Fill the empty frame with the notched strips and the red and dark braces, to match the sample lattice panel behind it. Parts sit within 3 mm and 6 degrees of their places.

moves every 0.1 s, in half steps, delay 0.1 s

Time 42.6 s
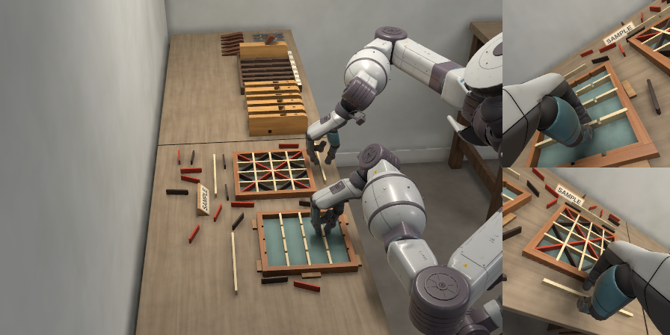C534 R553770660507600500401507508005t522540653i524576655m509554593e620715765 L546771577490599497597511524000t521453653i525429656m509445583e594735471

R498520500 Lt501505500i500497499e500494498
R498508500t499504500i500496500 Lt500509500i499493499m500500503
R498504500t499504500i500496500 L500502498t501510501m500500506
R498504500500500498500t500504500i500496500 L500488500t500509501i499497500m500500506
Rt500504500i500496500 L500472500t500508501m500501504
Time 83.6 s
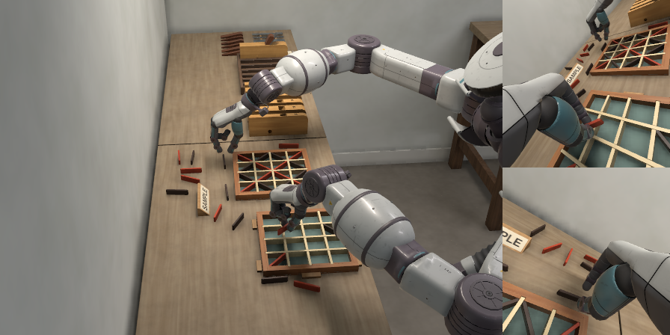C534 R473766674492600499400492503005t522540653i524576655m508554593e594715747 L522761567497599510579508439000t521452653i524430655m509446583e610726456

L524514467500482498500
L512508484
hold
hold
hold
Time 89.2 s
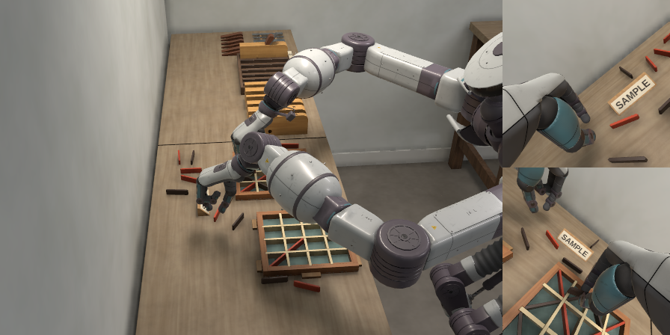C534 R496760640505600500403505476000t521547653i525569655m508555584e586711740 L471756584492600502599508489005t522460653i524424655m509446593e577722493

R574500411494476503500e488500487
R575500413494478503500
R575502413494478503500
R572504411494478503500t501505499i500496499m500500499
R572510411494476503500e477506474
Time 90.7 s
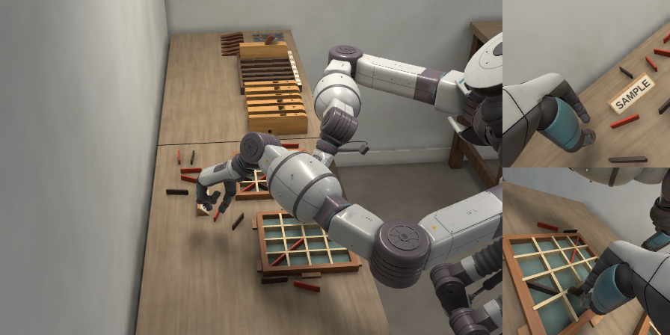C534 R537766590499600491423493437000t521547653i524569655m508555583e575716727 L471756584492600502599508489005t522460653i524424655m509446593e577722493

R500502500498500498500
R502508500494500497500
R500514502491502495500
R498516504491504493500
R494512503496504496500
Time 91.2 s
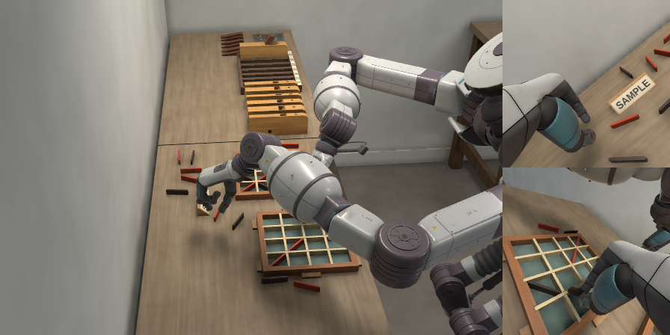C534 R538768590501599487422492437000t521547653i524569655m508555583e576719728 L471756584492600502599508489005t522460653i524424655m509446593e577722493

R494508501503504506500
R498506500509502509500
R502504500509496509500
R502502502507490507500
R502504504505486507500
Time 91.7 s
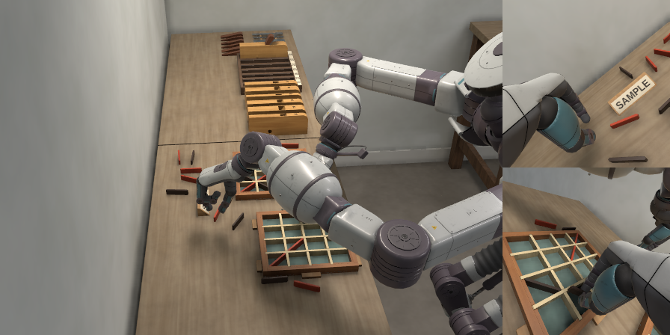C534 R537770590498599490422492438000t522547653i524569655m508555583e576719727 L471756584492600502599508489005t522460653i524424655m509446593e577722493

R504506502505492506500
R504510498504502504500
R503510494502508502500e490496487
hold
hold
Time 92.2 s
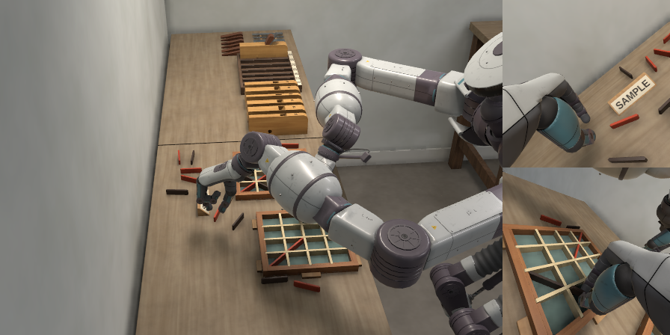C534 R537772590494600493424491436000t521547653i524569655m508555583e575719726 L471756584492600502599508489005t522460653i524424655m509446593e577722493

hold
R500500500
hold
R500504500
R500508500
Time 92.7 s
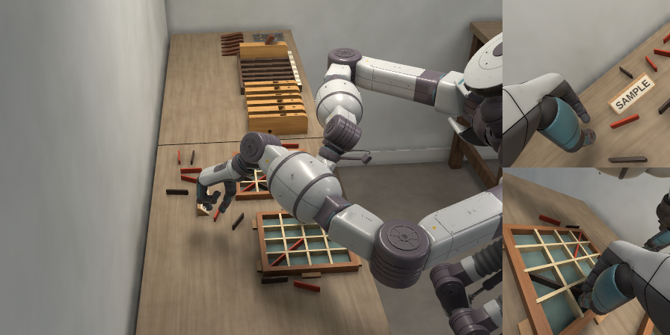C534 R538772590493600493424491436000t521547653i524569655m508555583e575719726 L471756584492600502599508489005t522460653i524424655m509446593e577722493

R500510500t501502499i500498499
R500508500t499500500i500499500
Rt500499500i500501500
R500504500
Rt500498500i500501500
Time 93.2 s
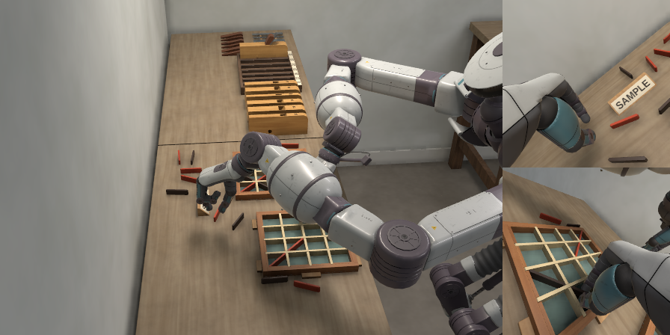C534 R538773590493600493424491436000t521547653i524570655m508555583e575720726 L471756584492600502599508489005t522460653i524424655m509446593e577722493

Ri500501500
Rt500493500i499505499m500500501
Rt500492500i499506499m500500503
R500494500t500491501i499504500
R500478500t500491501m500500503
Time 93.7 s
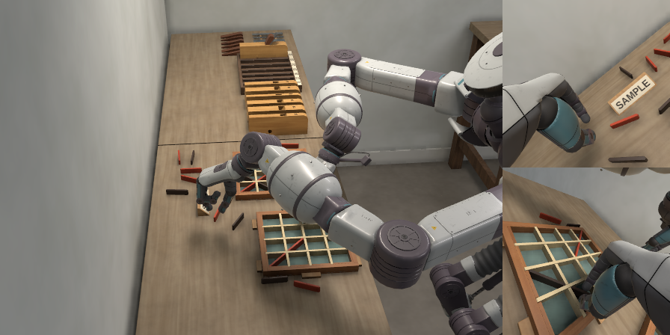C534 R537773590494600493424491436001t521544652i524576654m509555585e575720726 L471756584492600502599508489005t522460653i524424655m509446593e577722493

R500462504500498500500m500500503 L501506510
R501450512t501495501 L501516526500498500500
R498448532500494500500t500501501m500500503e524468530 L501528544e484508532
R491454561500488500500t500504500m500500503e545470555 L499532561e481506540
R486466588500484500500e565482577 L499532564498498500500
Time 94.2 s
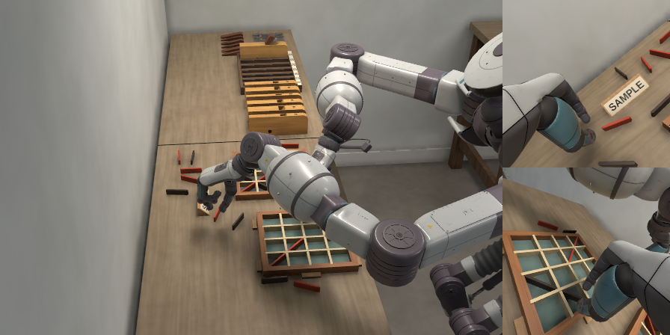C534 R537763594494600493426491434009t521537654i524576655m509554589e577715729 L471760590492600502599508490005t522460653i524424655m509446593e575723496

R486484604500480498500m500500503e576496582 L501532562
R485494610500478498500e582502581 L501534546t499497500i500503500
R485500610500478498500e583510577 L501540522t499495500i500504500
R485500611500478500500e582506567 L499538506i500504500
R485502610502478500500 L498528498t500495500i500505500
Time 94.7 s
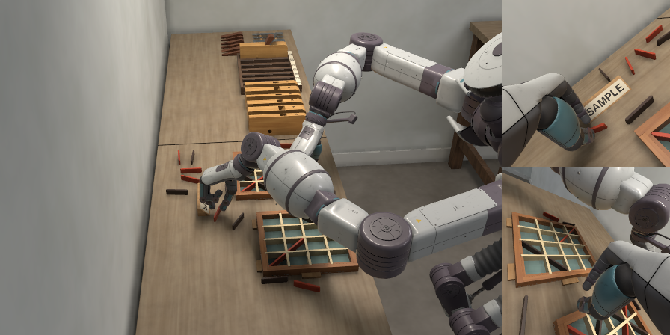C534 R534760621495600492439491422005t521540653i524576655m509554592e595714749 L471769601492600501599508490000t521457653i524427655m509446593e571726505

R485500610502478500500 L500516498t500495500i500504500
R485502612502478498500 Li500505500
R485500612502478498500 Lt500499499i500502499
R485500610502478498500 Lt501496498i501505498m500500497
R485502610502478500500e547502525 Lm500501496
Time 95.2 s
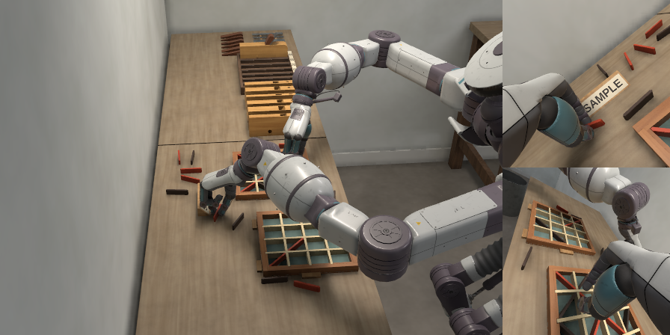C534 R530760649497600491455491411005t521540653i524576655m509554593e614717761 L471772601492600501599508490000t521454653i524430655m509446593e571728505

R483502611502478500500e539500520 Lt501495499
R483506613502478500500e534500516 Lm500500496
R485514610502478498500 Lm500500496
R485520610502478498500 L498490500m500500496
R486528606504478498500 L500478502
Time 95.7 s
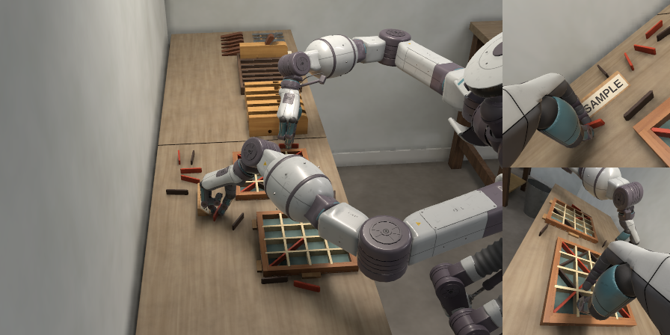C534 R526761677498600491473491404005t521540653i524576655m509554593e624718767 L471772601492600502599508490000t521453653i525431655m509446586e571728505

R486526590504482500500 L504460498500496500500m500499498
R491520561502486500500 L515448492500492500500
R494510535502492500500 L534446480502484500500e507468477
L555450470502476500500
L570464460500468498500
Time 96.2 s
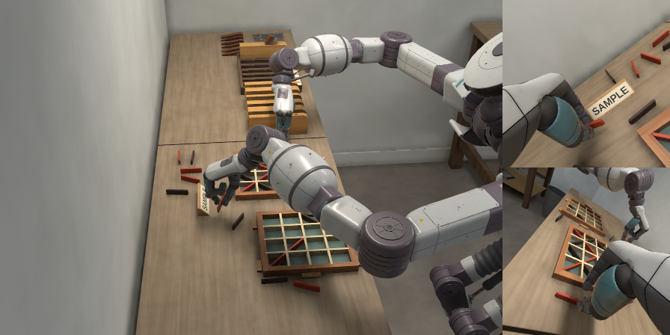C534 R524766694500600491485491402005t521540653i524576655m509554593e626720768 L475761599492600502600508498000t521453653i525431655m509446584e572724503

R502500498 L580484457500464498500
L582496456500462498500
L582502456502462498500e518496466
L580500457500462498500
L579500455500462498500
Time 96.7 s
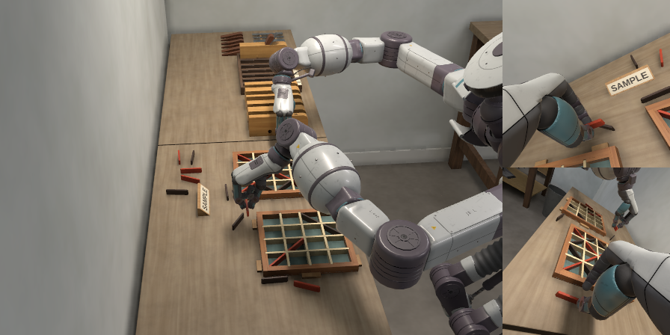C534 R524766694500600492485492402005t521540653i524576655m509554593e626720768 L495758588491600502595508529000t521453653i525431655m509446584e577722493

L581500454500462498500
L581500454500462498500e515494476
L582502456500462498500e514466478
L582502456500462498500e515444476
L581506454500462496500e517432476
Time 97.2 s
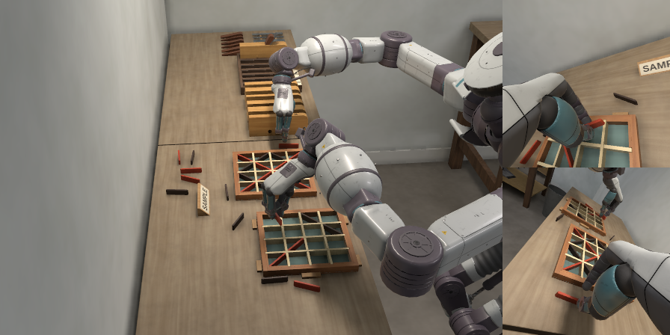C534 R524766694500600492485492402005t521540653i524576655m509554593e626720768 L515758577490600500581508559000t521453653i525431655m509446584e581720485

L579510455500462498500e518420482
L579520455500462498500e518426484
L578526457500462498500e518434484
Re500502500 L566524464500468496500e515444490
L547516474500478498500e512448499
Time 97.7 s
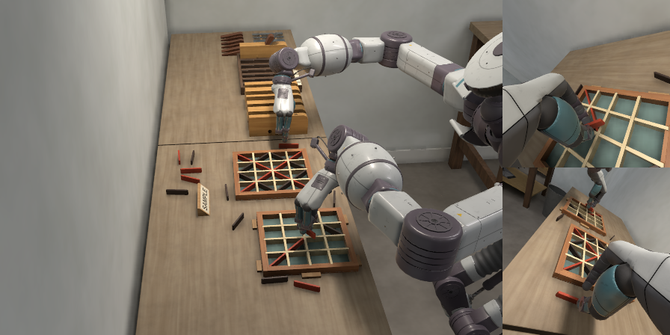C534 R524766694500600492485492402005t521540653i524576655m509554593e626720768 L535762566490600498558507581000t521453653i525431655m509446584e586703479

Re500500500 L526510485500486498500e506464501
L511506493e502480504
Re500498500
hold
hold
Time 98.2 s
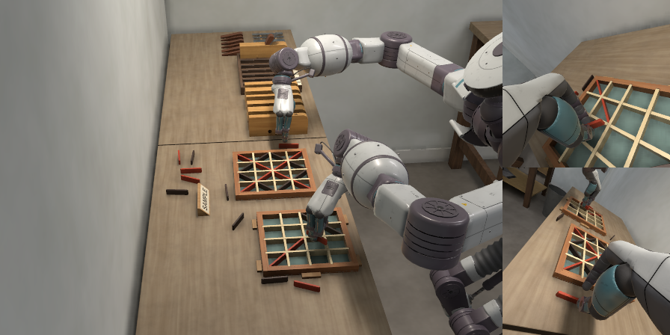C534 R524766694500600492485492402005t521540653i524576655m509554593e626720768 L540764563491600498551506586000t521453653i525431655m509446584e588696479

hold
hold
L500508500501502506500
L500516498503502512500e507500491
Re498498500 L504520498505504511500e511492487
L506514497505504507500e511482493
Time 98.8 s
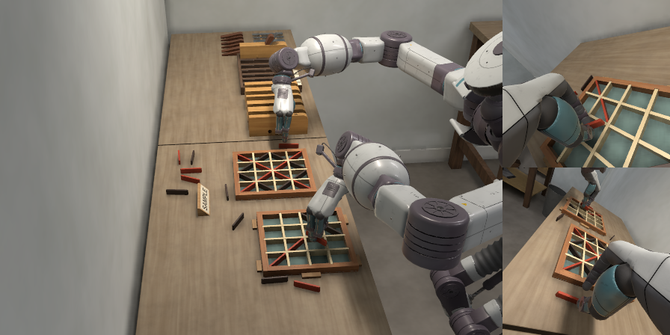C534 R524766694500600492484492402005t521540653i524576655m509554593e626720768 L540766563488599499552508585000t521453653i525431655m509446584e589696478

L506508499500506500500e506474501
L504506498493504493500e497472512
L500504500491498489500e489474523
L496502498493490491500e486472532
L496504498495486493500e487474528
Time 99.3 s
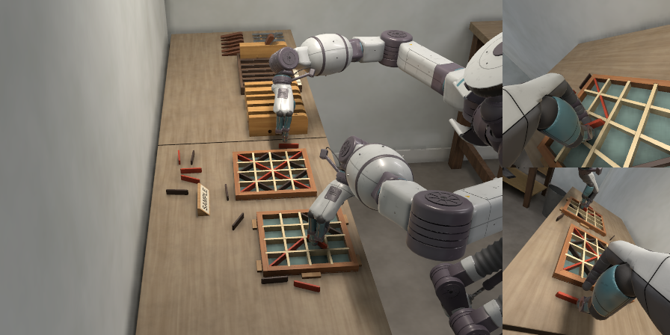C534 R524766694500600492484492402005t521540653i524576655m509554593e626719768 L541768562488599497554509584000t521453653i525431655m509446584e589690480

L496502498495488494500e489474525
L498506500496498496500e493476523
L498510504498506498500e498478514
L500510504498506498500e499488506
Le498496504
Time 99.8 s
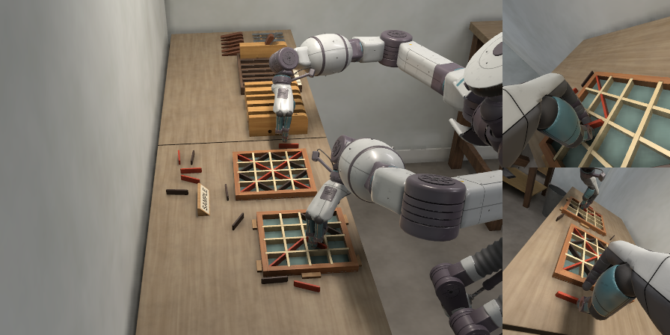C534 R524766694500600492485492402005t521540653i524576655m509554593e626719768 L540770562493600493550509586000t521453653i525431655m509446584e587684485

hold
hold
R508512499 L500506500
R516524498502502500500t500502500i500498500 L500510500t501496499i500503499m500500499
R518534498t500505500i501495500 L500510500t500499500i500501500m500500499
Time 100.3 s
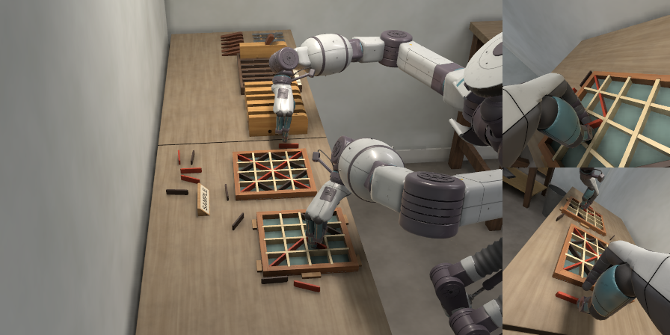C534 R524766694500600492485492402005t521540653i524576655m509554593e626719768 L540770562493600493551510585000t521453653i525431655m509446584e587683486

R514534498i501495500 L498506500t500501500i500499500m500500501
R508530501t500505500i501494500 Lm500500501
R502520502t500505500i501495500 Lt500502500i500499500
R500510500t500505500i501494500 L500504498
Rt500502499i500497499 Lt501505500i500497499
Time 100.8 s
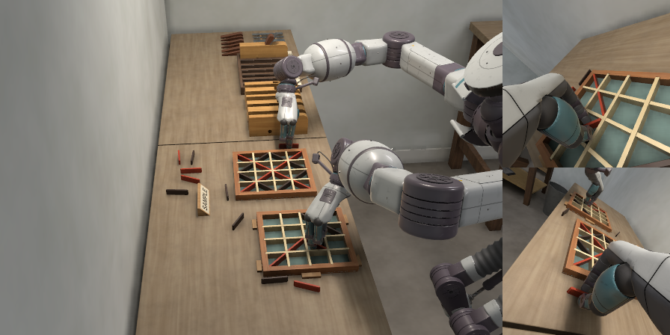C534 R527774694500600493484493402000t521546654i525570655m509554593e629721769 L540771563493600493551510586000t521454653i524429655m509445584e586684486

Rt500504498i500495498m500500497 Lt500507500i499495499m500500502
Rt501504498m500499496 L500500500t500508500i499495500m500501504
Rt501507498i501494498 L500486502t500509501i499497501m500500507
Rm500500496 L500470502
Rt501506499m500500496 L498452496t501506501e515472492
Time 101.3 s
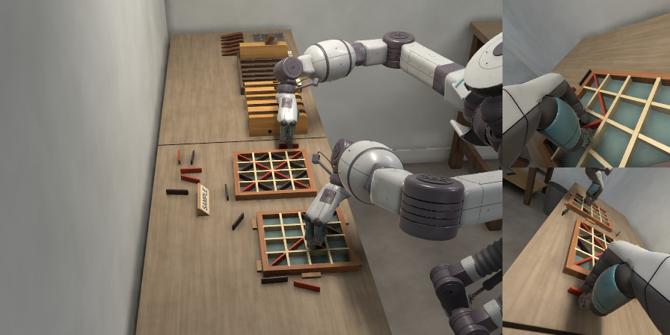C534 R527774694500600493484493402000t521546653i525568655m509554589e629721769 L540771562494600493551510586003t521459652i524424655m509446588e587684486

R500498500 L496446484500498500500m500500502e522468485
R500484500m500501497 L494448462502492500500t500498500e533472472
R500468498 L491458441502484498500t500496500
R502452486500498500500 L489476421500480498500
R506444467500492498500 L488494411500478498500
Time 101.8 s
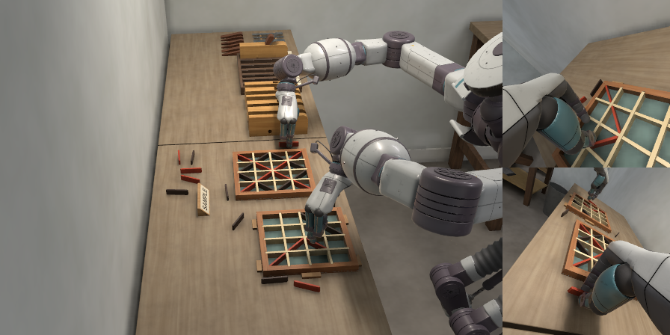C534 R527771694500600493484493402000t521546653i525568655m509555584e629720769 L539759556494600493546509588007t522462653i524424655m509446592e593678480

R513448440500486498500e468486488 L487510409500478500500e537516451
R518456415500480498500e458488483 L485518409500478500500e535516456
R523474399500476498500e447494476 L486524411500478500500e532516462
R522492395500474498500e442500472 L488526417500480498500
R522500393500474498500e440502469 L491520437500484498500
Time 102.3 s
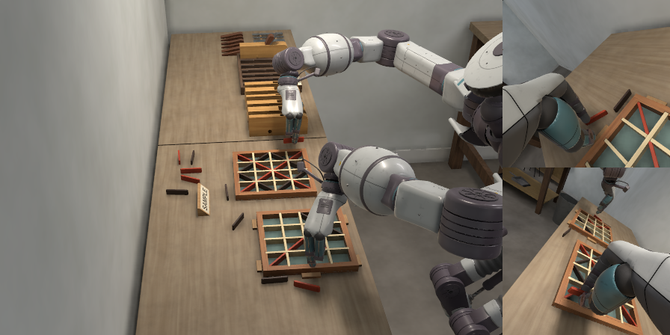C534 R531760678502600493497493400000t521547653i525568655m509555584e621718765 L536761533496600493529508595005t522460653i524424655m509446592e602682468

R524502393500474498500e438502465 L493514460498490500500
R524502395498474498500e433504459 L498506480
R524500395498474498500e433504457
R524498393500474498500e428504450 L500500500500500500500
R524500393500474498500e430502448
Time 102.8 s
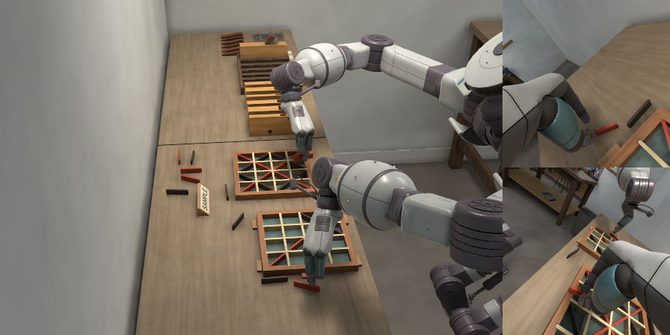C534 R537760651504600493519493402000t521547653i525568655m509555584e605719756 L535764523497600492521508597005t522460653i524424655m509446592e606684464

R522502393500476498500e427502440
R522502395500476498500e426502434
R524500393500474498500e427502430
R524502393498474498500e431504427
R524508393498474498500e433506423
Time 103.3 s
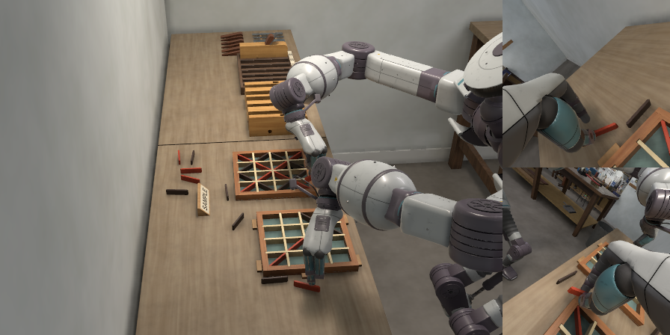C534 R543760624507600495540493409000t521547653i525568655m509555584e586719740 L535764523498600492521508597005t522460653i524424655m509446592e606684464

R524516395500476498500e434510417
R522522397500476498500e438512413
R521524403500478500500e444514412 L500498500
R516522426500482500500e460512434
R513514452500488500500
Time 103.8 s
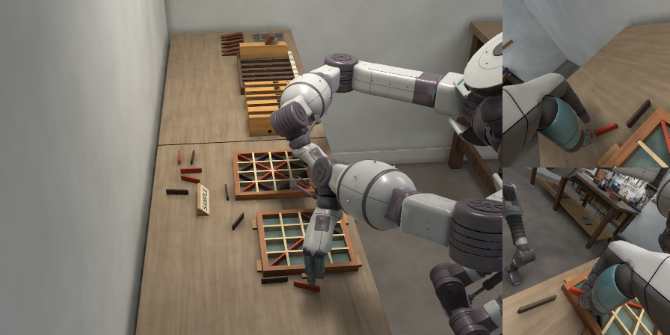C534 R549764597510599497559492420000t521547653i525568655m509555584e570721718 L535764523498600492521508597005t522460653i524424655m509446592e606684464

R506506479
R501502494
hold
R500498500498500500500
R500500500
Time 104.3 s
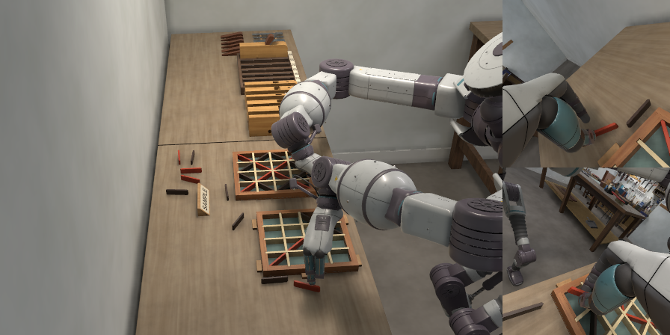C534 R551766591510599498563492423000t521547653i525568655m509555584e567722712 L535764524498600492521508597005t522460653i524424655m509446592e606684464

hold
R500504502504500498500
R502510502507500493500
R504516502509502491500
R502518498509504493500
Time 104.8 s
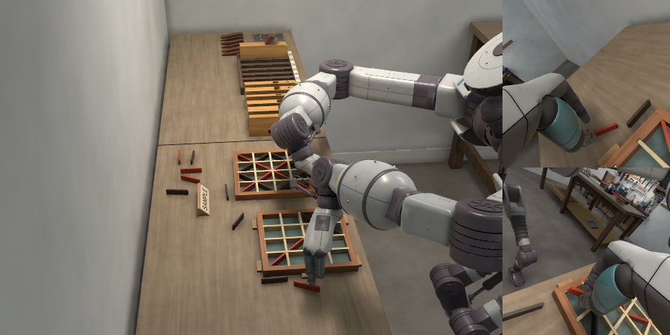C534 R551767591512599499563492423000t521547653i525568655m509555584e566722711 L535764523498600492521508597005t522460653i524424655m509446592e606684464

R500512496504506498500
R497508494496506504500t502506499
R498504498491500509500
R498504502489494509500
R498504504493490507500e502502504
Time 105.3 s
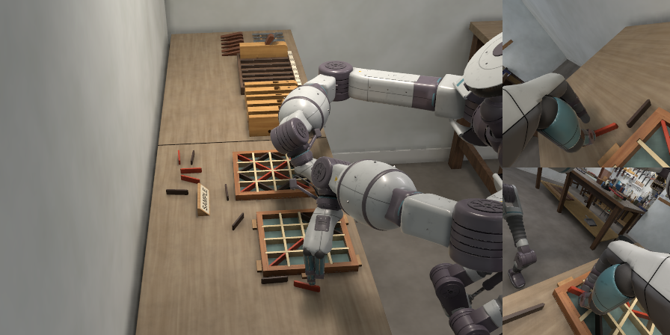C534 R551770590512599500561493421000t522547654i525568655m509555584e566724711 L535764523498600492521508597005t522460653i524424655m509446592e606684464

R498504504494488505500
R500506502494492505500
R504510502496502502500
R504510502498506502500
hold
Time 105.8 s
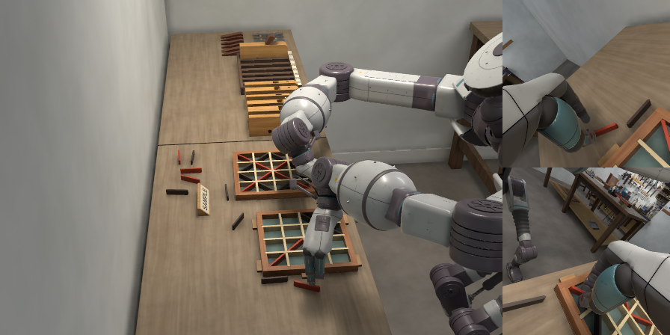C534 R551771591508600495566491425000t522546654i525568655m509555584e567725713 L535764523498600492521508597005t522460653i524424655m509446592e606684464

hold
hold
R500504502 L488512503500498500500
R500510502t501505498i500496499 L481524506500496500500t499499500i500503500
R500512500t500502500i500499500 L479536506500496500500t500496500i501506500
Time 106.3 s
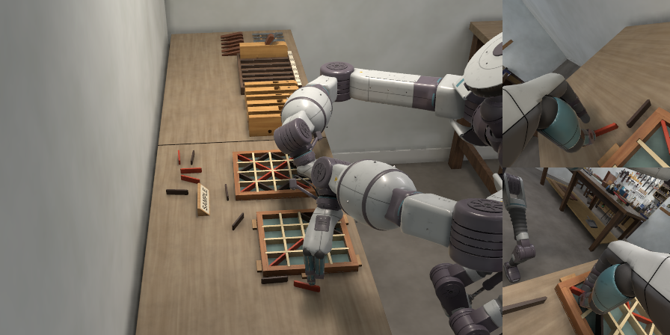C534 R551772591507600495564491424000t522546654i525568655m509555584e568726714 L534764523497600492520508598005t522460653i524424655m509446592e605685465

R500510500t500499500i500500499 L482538504t500496500i501506500
Ri500500499 L490532501t500495500i501506500
R500506500t500498500 L496520500t500496500i501506500
Rt500497500i500501500 Lt500496500i501505500
Rt500495500i500503500 Lt500499500i500503499
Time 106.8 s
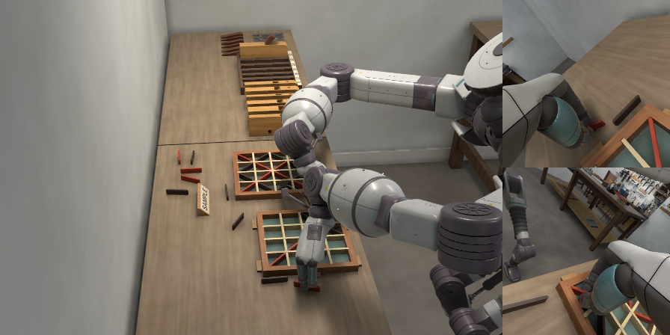C534 R551773591507600495564492424000t521546654i524570655m509555584e568726714 L531772524498600492519508598000t521455653i525431656m509446592e601689467

Rt500491500i499507500m500500502 Lt500496498i500506497m500500498
R500502500t500491500i499506500m500498504 L500502500i501505498m500501496
R500490500t500491501i500503500m500498505 Lt501494498i500502499
R498472502t500492501m500499505e500482504 Lm500500496
R493456505500502500500e500476504 Lm500500496
